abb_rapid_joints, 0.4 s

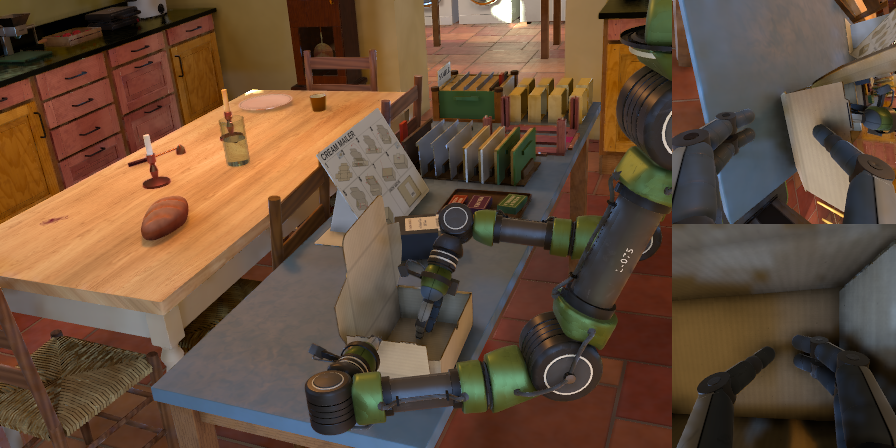R joints -8 6 91 45 -80 86, 552 -66 24, 28 11 -95, 8 -99 -9, 19, tips 0 -19 146, 12 17 146, -12 17 146. L joints 24 16 72 84 -110 62, 569 216 98, 30 -69 -65, -26 -72 64, 63, tips 0 41 145, 12 -40 146, -12 -39 146. Torso joints 625. Base. Camera 49 1240 915, 42 -81 -41, -90 -42 -11
T_ROB_R: MoveAbsJ [-8.2,5.8,90.9,44.5,-79.6,86.5], vmax, fine, tool0;
T_ROB_R: g_MoveTo 18.8;
T_ROB_R: Set_thumb [0.0,-18.6,145.7];
T_ROB_R: Set_index [11.5,17.3,146.3];
T_ROB_R: Set_middle [-11.5,17.3,145.8];
T_ROB_L: MoveAbsJ [24.4,16.4,71.8,83.7,-110.5,62.2], vmax, fine, tool0;
T_ROB_L: g_MoveTo 63.3;
T_ROB_L: Set_thumb [0.0,40.9,145.4];
T_ROB_L: Set_index [11.5,-39.8,146.4];
T_ROB_L: Set_middle [-11.5,-39.3,146.3];
Set_torso [624.6];
Set_base [0.0,0.0,0.0];

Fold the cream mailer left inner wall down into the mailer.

T_ROB_R: MoveAbsJ [-7.8,5.8,88.9,45.3,-78.5,84.6], vmax, fine, tool0;
T_ROB_R: g_MoveTo 33.5;
T_ROB_R: Set_thumb [0.0,-18.9,145.7];
T_ROB_R: Set_index [11.5,17.7,146.4];
T_ROB_R: Set_middle [-11.5,45.3,151.2];
T_ROB_L: MoveAbsJ [17.3,13.3,77.1,85.5,-103.9,66.2], vmax, fine, tool0;
T_ROB_L: g_MoveTo 63.9;
T_ROB_L: Set_thumb [0.0,41.2,145.4];
T_ROB_L: Set_index [11.5,-40.1,146.3];
T_ROB_L: Set_middle [-11.5,-39.6,146.3];
Set_torso [623.5];
